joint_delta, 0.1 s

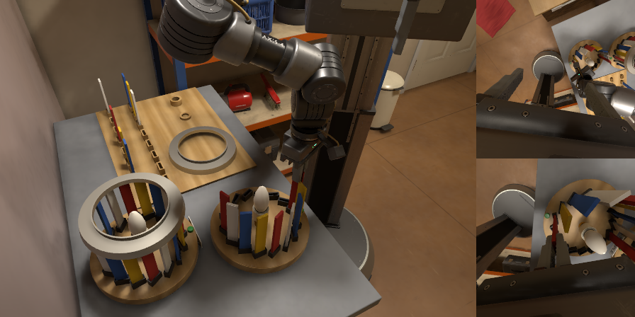R joints 84 20 -117 123 -68 -20 -48, 369 -159 175, 0 0 -100, 85 -53 1, 5. L joints 148 -6 -130 99 -33 50 -160, 457 -1 546, 0 0 -100, 0 -100 0, 110. Torso joints 935. Base. Camera 954 -221 759, -72 -10 -68, -14 99 0

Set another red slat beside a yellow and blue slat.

R493500498493503495493495 B500500500
